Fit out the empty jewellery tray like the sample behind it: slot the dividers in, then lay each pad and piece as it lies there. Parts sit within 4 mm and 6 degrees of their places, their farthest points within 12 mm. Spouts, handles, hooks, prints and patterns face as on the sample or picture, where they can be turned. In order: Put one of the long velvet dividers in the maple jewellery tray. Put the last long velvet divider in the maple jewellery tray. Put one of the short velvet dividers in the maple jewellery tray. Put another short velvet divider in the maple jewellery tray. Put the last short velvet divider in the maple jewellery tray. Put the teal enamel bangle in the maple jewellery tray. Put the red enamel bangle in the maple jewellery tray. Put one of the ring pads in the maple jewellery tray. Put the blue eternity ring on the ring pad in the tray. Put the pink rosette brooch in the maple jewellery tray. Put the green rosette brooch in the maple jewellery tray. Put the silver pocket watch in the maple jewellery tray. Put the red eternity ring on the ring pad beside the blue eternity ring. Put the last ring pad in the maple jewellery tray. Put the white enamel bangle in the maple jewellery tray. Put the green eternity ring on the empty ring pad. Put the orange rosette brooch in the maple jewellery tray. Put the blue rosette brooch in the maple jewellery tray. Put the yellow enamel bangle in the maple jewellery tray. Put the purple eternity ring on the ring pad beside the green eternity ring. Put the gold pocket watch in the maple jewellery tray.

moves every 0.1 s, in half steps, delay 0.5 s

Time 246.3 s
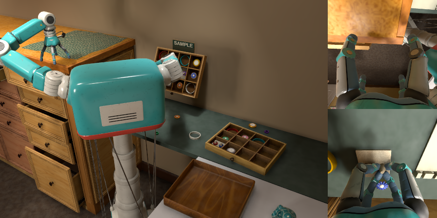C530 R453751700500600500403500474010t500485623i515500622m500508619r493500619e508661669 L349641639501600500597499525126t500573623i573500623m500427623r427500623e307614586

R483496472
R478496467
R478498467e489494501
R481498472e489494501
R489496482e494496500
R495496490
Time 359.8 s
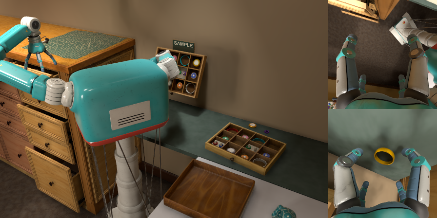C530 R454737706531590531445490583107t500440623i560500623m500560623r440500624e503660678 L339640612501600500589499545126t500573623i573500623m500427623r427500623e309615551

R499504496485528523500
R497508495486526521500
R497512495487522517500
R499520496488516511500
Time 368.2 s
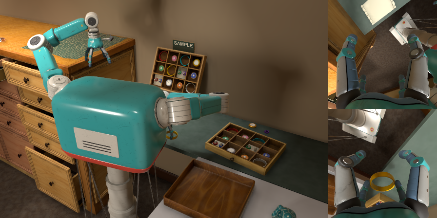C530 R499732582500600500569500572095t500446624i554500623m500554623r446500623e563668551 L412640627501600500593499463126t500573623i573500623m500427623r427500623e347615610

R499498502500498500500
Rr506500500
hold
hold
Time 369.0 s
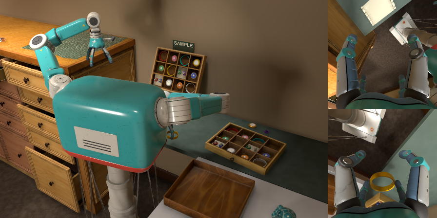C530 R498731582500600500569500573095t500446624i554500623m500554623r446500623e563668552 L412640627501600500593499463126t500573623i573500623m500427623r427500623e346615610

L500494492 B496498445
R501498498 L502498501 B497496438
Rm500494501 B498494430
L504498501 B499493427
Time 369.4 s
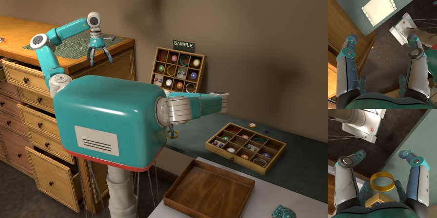C530 R500732582500600500571500571095t500446624i554500623m500554623r446500623e564668549 L415641630501600499592499460126t500573623i573500623m500427623r427500623e349615614

B499490433
B500488442
Rr505500500 B500485453
B500484466
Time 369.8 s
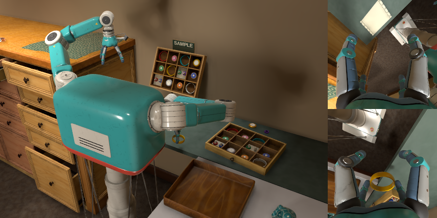C530 R510731571500600500582500557095t500446624i554500623m500554623r446500623e567668528 L434641633501600499583499445126t500573623i573500623m500427623r427500623e367615629

L496498499 B500482480
hold
hold
R498496499m500494500
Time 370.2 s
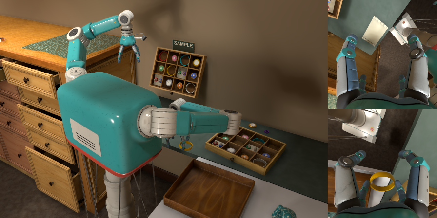C530 R518732559500600500591500541095t500446624i554500623m500554623r446500623e566668507 L455640634501600499572499431126t500573623i573500623m500427623r427500623e388615643

hold
hold
hold
Rm500495500
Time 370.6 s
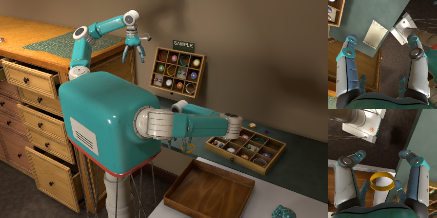C530 R518731557500600500592500539095t500446624i554500623m500554623r446500623e565668503 L458640633501600499570499428126t500573623i573500623m500427623r427500623e391615644

hold
L498498499
hold
B502500502
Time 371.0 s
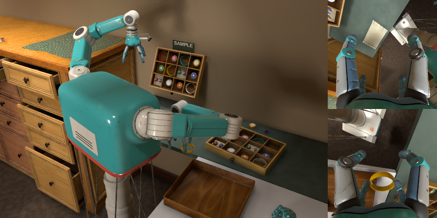C530 R518731557500600500592500538094t500446624i554500623m500553623r446500623e564668502 L458641633501600499570499428126t500573623i573500623m500427623r427500623e391615644

L499496498 B509500510
B524500524
Rr506500501 L505500506 B538502544
R507502510 B548503564
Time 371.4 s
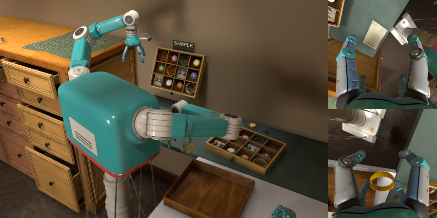C530 R518731556500600500593500538094t500446624i554500623m500554623r446500623e564668502 L458641633501600499569499428126t500573623i573500623m500427623r427500623e391615644

L498502508 B555504571
R496496499 L495496494 B560507574
Rm500495500 B562509567
B561510558
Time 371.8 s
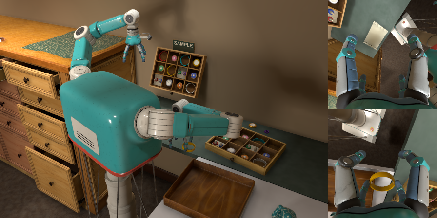C530 R522731564500600500591500541094t500446624i554500623m500554623r446500623e571668513 L459640639501600500572499431126t500573623i573500623m500427623r427500623e393615648

B557510550
Rr506500500 B549512532
Rm500495500 L499496496 B538513514
R502496494 L501496496 B525514502
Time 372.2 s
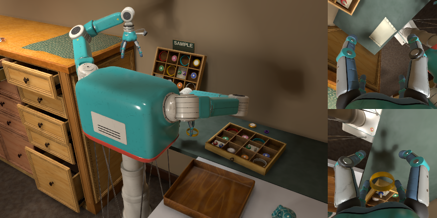C530 R527731600500600500580500560094t500446624i554500623m500554623r446500623e586668559 L450640658501600500585499448126t500573623i573500623m500427623r427500623e383615653

B511515488
hold
hold
hold
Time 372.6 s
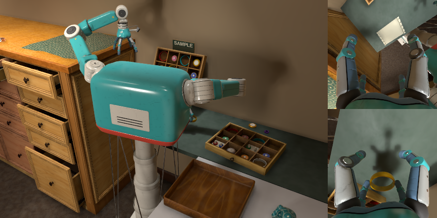C530 R528732630500600500568500573095t500446624i554500623m500554623r446500623e592668599 L441641674501600499593499464126t500573623i573500623m500427623r427500623e375615655

hold
R500498500
hold
hold
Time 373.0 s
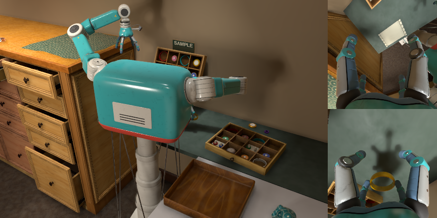C530 R530731629500600500570500572095t500446624i554500623m500554623r446500623e594668598 L444640676501600500592499461126t500573623i573500623m500427623r427500623e379615660

hold
hold
R503498497 B500500500
R519496491
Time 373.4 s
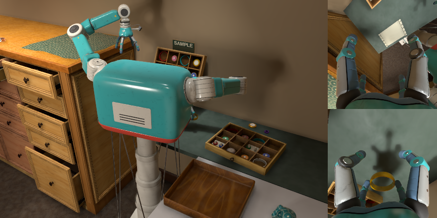C530 R530731630500600500570500572095t500446624i554500623m500554623r446500623e594668598 L444640676501600500592499462126t500573623i573500623m500427623r427500623e379615660

R538496484500498500500r505500500
R568498482500498500500
R589500482500496500500 L504498501
R600498479m500494501
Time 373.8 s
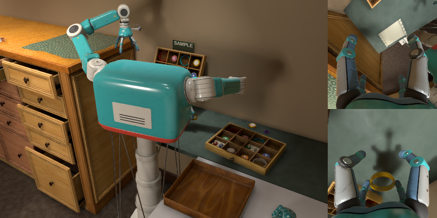C530 R530732630500600500569500572095t500446624i554500623m500554623r446500623e594668598 L444641676501600500592499462126t500573623i573500623m500427623r427500623e378615659

R604496478500496500500
R607498477500496500500 L499498498
R605498474500496500500m500494500e547460418
R602498465500496500500e539460417
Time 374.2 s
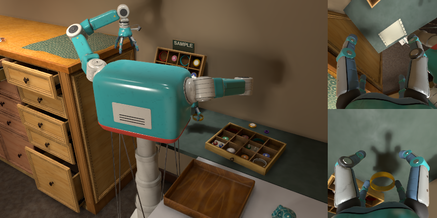C530 R543732626500600500568500573095t500446624i554500623m500554623r446500623e603665589 L444641676501600500593499462126t500573623i573500623m500427623r427500623e378615659

R599498454e531464413
R587498436m500494500r505500500e524464411
R573498421e519458406
R554500407500500500500
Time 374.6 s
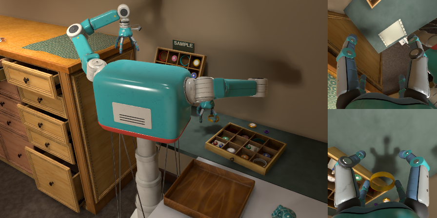C530 R567731621500600500566500575095t500446624i554500623m500554623r446500623e615658571 L444641676501600500593499462126t500573623i573500623m500427623r427500623e378615659

R535504400
R518510401 L499496498
R505518410
R500524435m500495500r506500500
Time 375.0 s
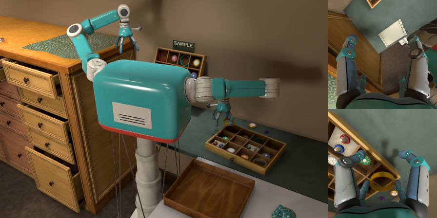C530 R586732608500600500565500576094t500446624i554500623m500554623r446500623e621650551 L444641676501600500593499462126t500573623i573500623m500427623r427500623e379615659

R498526464
R498518485
hold
hold
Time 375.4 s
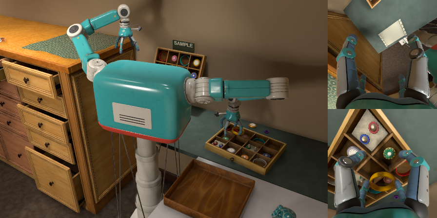C530 R591734587500600500565500576094t500446624i554500623m500553623r446500623e620642533 L444640676501600500592499462126t500573623i573500623m500427623r427500623e379615660

hold
R500498500 L497498497
hold
hold
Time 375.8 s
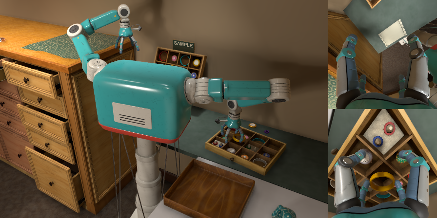C530 R591738582500600500565500576094t500446624i554500623m500554623r446500623e620643531 L444641676501600500592499462126t500573623i573500623m500427623r427500623e379615660

hold
R499498502
R503502505
R505504506m500495501r506500501
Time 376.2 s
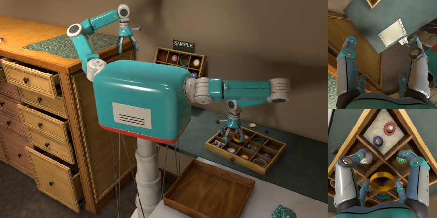C530 R591739582500600500565500576094t500446624i554500623m500554623r446500623e620643531 L444641676501600500592499462126t500573623i573500623m500427623r427500623e378615659

R503506503
R500508500
R498508499
R498508499m500494500
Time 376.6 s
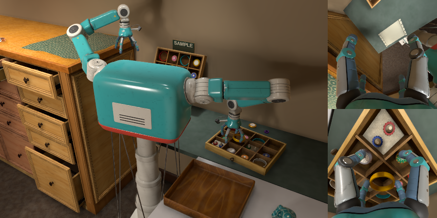C530 R591739583500600500565500576094t500446624i554500623m500554623r446500623e620643532 L444641676501600500592499462126t500573623i573500623m500427623r427500623e378615659

R500510500r505500500
R501510498
R501508498
R498508499
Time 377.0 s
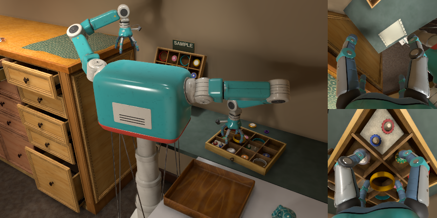C530 R592741583500600500565500576095t500446624i554500623m500554623r446500623e620645533 L444641676501600500592499462126t500573623i573500623m500427623r427500623e378615659

R498508499
R500508500
R501510498
R501510498
